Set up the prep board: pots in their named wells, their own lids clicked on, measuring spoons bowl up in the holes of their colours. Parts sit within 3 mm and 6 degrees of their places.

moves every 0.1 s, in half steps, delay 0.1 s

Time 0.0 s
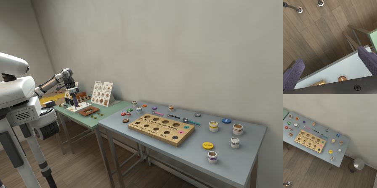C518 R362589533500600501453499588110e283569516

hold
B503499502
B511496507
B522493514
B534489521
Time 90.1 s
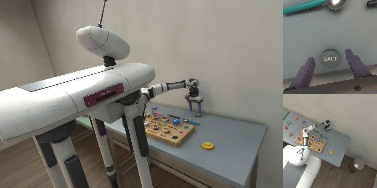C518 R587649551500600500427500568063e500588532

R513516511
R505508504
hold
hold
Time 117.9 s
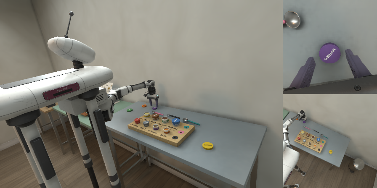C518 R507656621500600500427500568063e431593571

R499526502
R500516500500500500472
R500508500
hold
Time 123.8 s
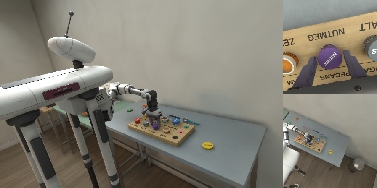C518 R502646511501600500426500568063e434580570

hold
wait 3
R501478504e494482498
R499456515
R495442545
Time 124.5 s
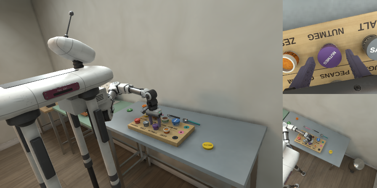C518 R502643512501600500426500568063e434579570

R488444574
R485462601
R485484612e419506501
R483504617e424512498
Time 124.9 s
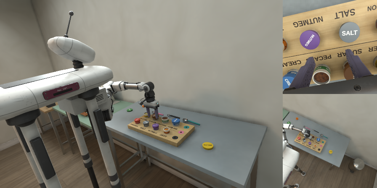C518 R500634528501600500426500568063e422576570

R483512617e436514496
R483516617e446518496
R486516616e455520496
R485516618e465518496
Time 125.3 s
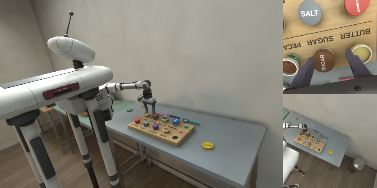C518 R496636551500600500426500568063e408579569

R485516618501500498500e470516495
R485514618e478514496
R483514617e488510498
R483514617
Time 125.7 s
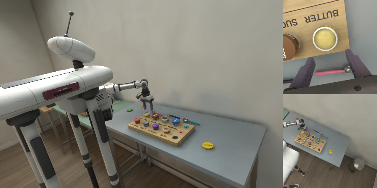C518 R492639575500600500426501568063e402583568

R485516618
R486516616
R486516616e518506504
R485514618
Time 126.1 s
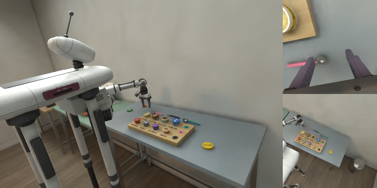C518 R487643601500600499426500568063e403586569

R487514619503500499500
R487514619
R488516617e552510508
R487516614e563508508
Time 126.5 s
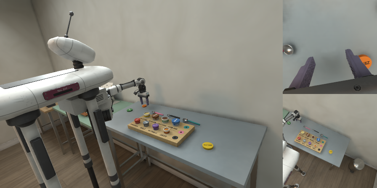C518 R484645622500600499426501568063e409588570

R489518607503500499500e572506507
R492520586
R496518564
R498516540
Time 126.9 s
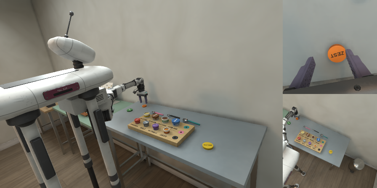C518 R481650642500600499426501568063e425591572

R501512520
R502506507
R501502503
hold
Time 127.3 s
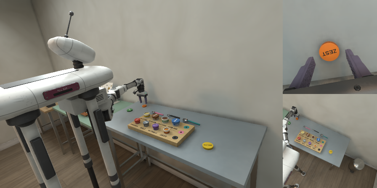C518 R480651645500600500426500568063e428592572

hold
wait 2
R503514499
R503528499
R503538499
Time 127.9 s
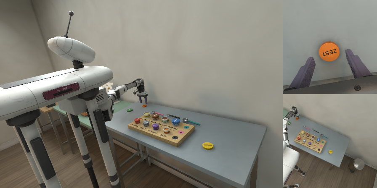C518 R481653645500600500426500568063e428592572

R503534499
R501524498
R500514500500500500472
R500508500
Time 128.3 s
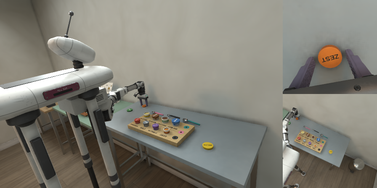C518 R481659645500600500426500568063e428596572

R500506500
hold
hold
hold
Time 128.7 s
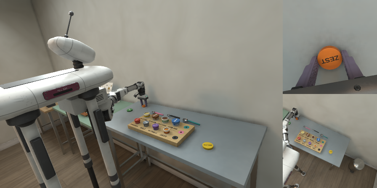C518 R481660645500600500426500568047e428596572

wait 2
R502480494
R504458482
R511442453
R515442423
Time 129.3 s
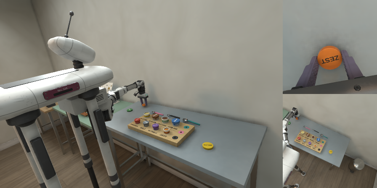C518 R482655643500600500426500568047e426594572

R521450401e433464497
R524464392e443466494
R526476386
R527484384497500501500
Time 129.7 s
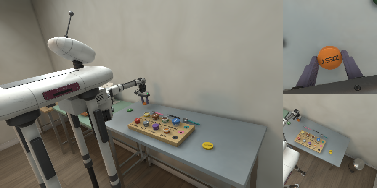C518 R486645623501600501426499568047e413588571

R527484384
R527484384e480490497
R527484384e488488498
R527484384e494486498
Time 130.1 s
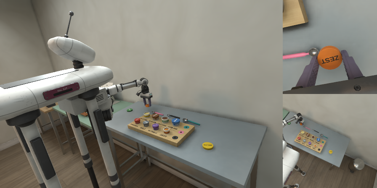C518 R492642601500600501426499568047e407586570

R527488384497500501500e504492499
R527484384e515488501
R527484384e523484502
R527484384e525486502
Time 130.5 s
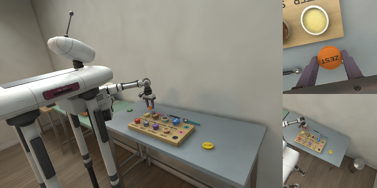C518 R498639578500600501426499568047e407584570

R527484384e531484503
R526484386
R526484386
R526484386
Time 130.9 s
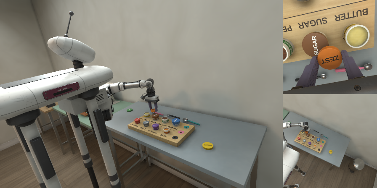C518 R504636555501600501426500568047e414580570

R526484386e565480498
R526484386499500502500e572476496
R526484386e577480494
R526486386e581478489
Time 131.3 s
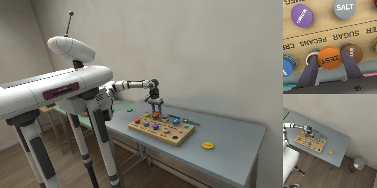C518 R510632532500600501426499567047e426577570

R527486389
R525490388
R527500391
R524512398
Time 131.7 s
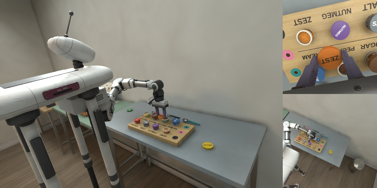C518 R516630509500600501426500567047e444572567

R520524422
R512532449e547508483
R506530477e522508493
R501522492e507506498
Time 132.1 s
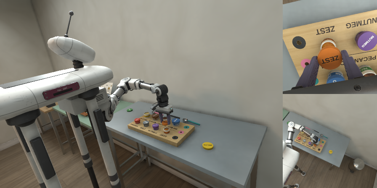C518 R519635495500600501426500568047e459573562

R500512500
R500504500
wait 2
R499516502
R499532502
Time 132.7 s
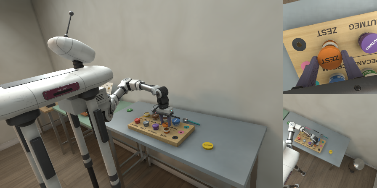C518 R519637495501600500426500568047e460574562

R500538500
R500530500
R500524500
R500522500
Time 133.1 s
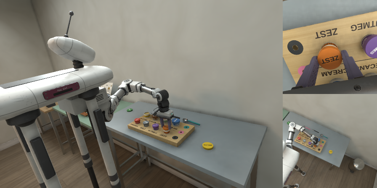C518 R519643495500600500426500568047e460577563

R500520500
R500516500
hold
hold
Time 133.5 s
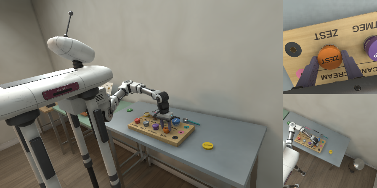C518 R519646495501600500426501568047e460578563

R499506502
R499500502
R500498500
hold
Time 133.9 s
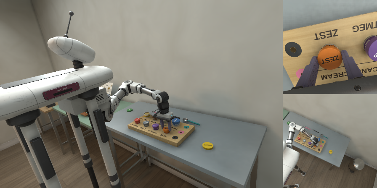C518 R519646495501600500426500568047e460579563

hold
hold
R500500500500500500517
hold
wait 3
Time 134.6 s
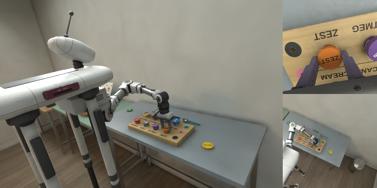C518 R519646495500600500426500568054e461578563

hold
hold
hold
R508480496e507482492
R519460488500500500512
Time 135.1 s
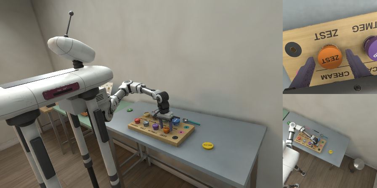C518 R519645495500600500426500568064e461578563

R547456464
R572470443
R590492428e597498437
R594508428e595504430
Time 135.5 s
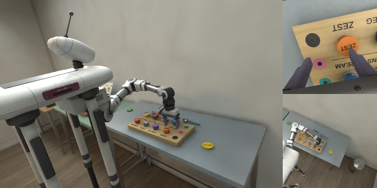C518 R530638487500600500426500568076e470575557

R595518426e590510426
R596522428e585520422
R596526428e578522420
R594526428e574526412
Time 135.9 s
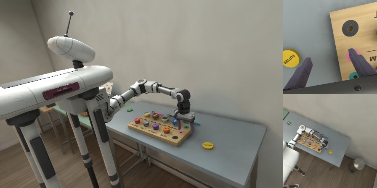C518 R552642471500600501426499568076e493578538

R592528429e567526409
R586528433e555524413
R572528447499500497500e541522428
R552524461e529518444
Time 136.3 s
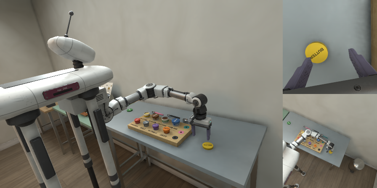C518 R567647459500600501426499568076e503582525

R532520477
R517514489
R507508498
R502504501
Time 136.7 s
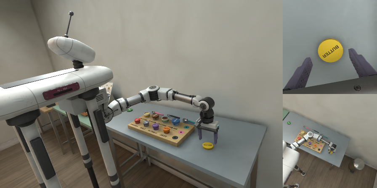C518 R573651455500600500426500568076e507585516

R500502500
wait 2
R499516502
R497530501
R497538503
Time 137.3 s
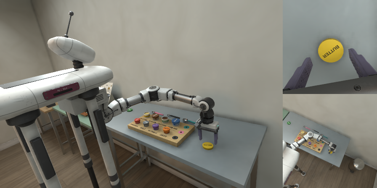C518 R573652455500600500426500568076e507585516

R499534502
R499526502
R500516500500500500472
R500508500
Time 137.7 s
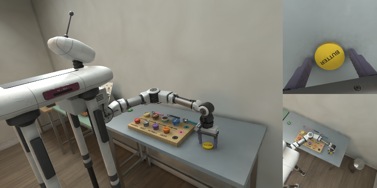C518 R573659455500600500426500568076e507589517

hold
hold
hold
hold
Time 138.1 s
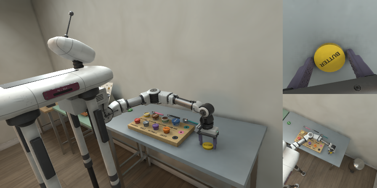C518 R573660455500600500426500568061e507590517

hold
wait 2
R499478502e500482500
R496454505e495470507
R488424517e488458521
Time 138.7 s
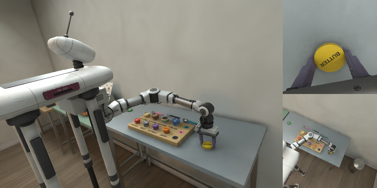C518 R573657455500600500426500568059e507589517

R474412531e478452539
R459414553e463450561
R446434572e451460576
R437458586e441474587
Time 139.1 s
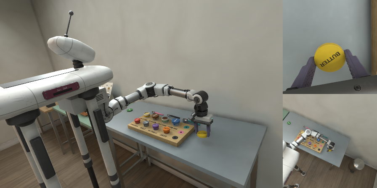C518 R567641463501600500426501568058e503580524

R431476592e435482587
R429490596e426488588
R429496596e421492582
R429498596e417494578
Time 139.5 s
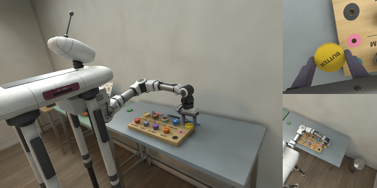C518 R551636483501600500426501568058e485575546

R429498596e412496573
R429498596e408500567
R429498596e404500559
R429498596e400500553
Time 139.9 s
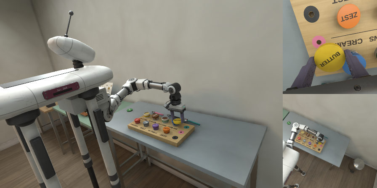C518 R538635500501600500426501568058e471574556

R429496596e396500547
R430496594e394502540
R430498594e392504533
R430498594e391504526
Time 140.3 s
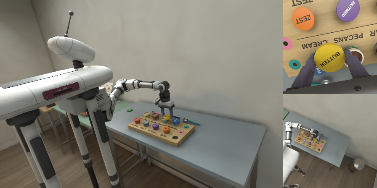C518 R522635521501600500426501568058e444575568

R430496594e393506519
R432496595e393506513
R432496595e398510506
R431496596e398506499
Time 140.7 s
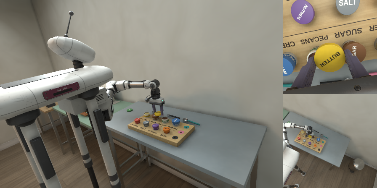C518 R509634538501600500426500568058e428576570

R430498594e402508494
R433500591e410510491
R437502586e419510488
R449506571e438508488
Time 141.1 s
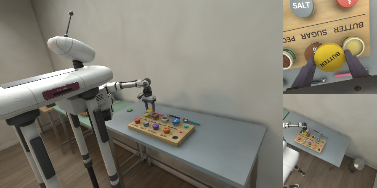C518 R494634558500600500426500568058e404579568

R462508552
R478510530
R490510516
R496506505
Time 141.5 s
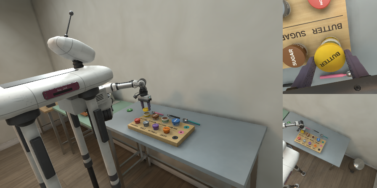C518 R488635565500600500426500568058e398580567

hold
hold
hold
R501518498
R501534498
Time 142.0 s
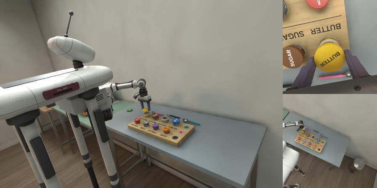C518 R488636566500600500426500568058e398580567

R501540498
R500532500
R500526500
R500522500
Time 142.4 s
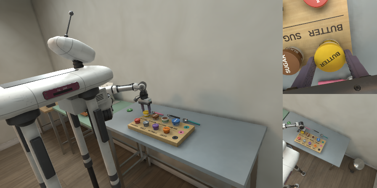C518 R488642566500600500426500568058e398584567

R500524500e500504500
R500522500
hold
hold
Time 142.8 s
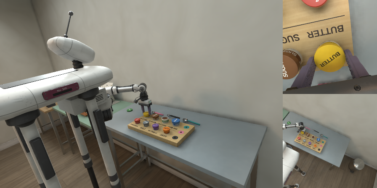C518 R488645565500600501426500568059e398585567

R502510501
R502502501
hold
hold
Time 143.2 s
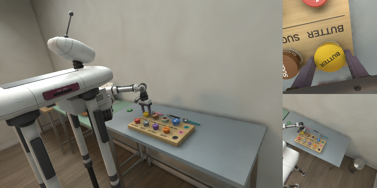C518 R488644565500600500426500568059e398584567

hold
R500500500
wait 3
R500500500500500500517
hold
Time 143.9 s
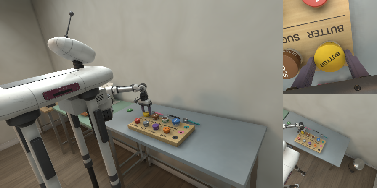C518 R488644565500600500426500568059e398584567

hold
hold
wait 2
R498482506
R492466516
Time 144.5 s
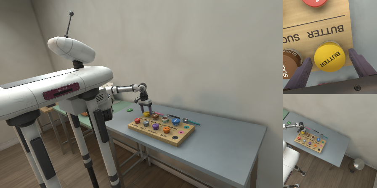C518 R488644565500600500426500568076e398584567

R475460540
R457468565
R446482585e451496482
R442498590e453504483
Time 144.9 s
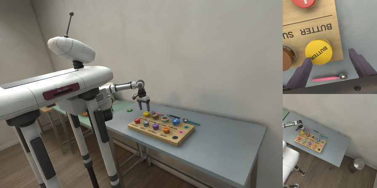C518 R482637575500600500426500568076e391582565

R442512592501500498500e461506484
R442518592
R442520592
R442518592e481516493
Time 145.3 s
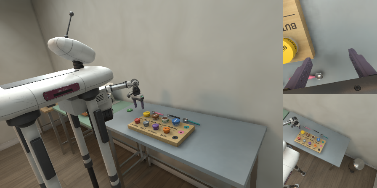C518 R471639591501600500426500568076e385584562

R442520592e487512495
R442520592e492510497
R442522590e496512499
R444520590e502508501
